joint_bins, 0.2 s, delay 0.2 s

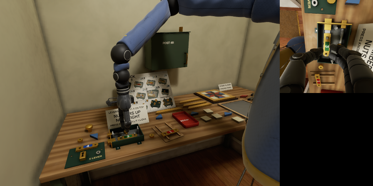R joints 104 12 -125 109 -53 6 -146, 647 37 86, -4 3 -100, 86 -51 -5, 17, tips 0 -20 176, 15 19 178, -15 19 178. Torso joints 723. Base. Camera 160 427 484, 66 -68 -34, -73 -68 -5

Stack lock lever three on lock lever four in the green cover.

125 128 126 126 129 125 127 28 128 128 128 128 128 128 128 128 128 128 128 128 128
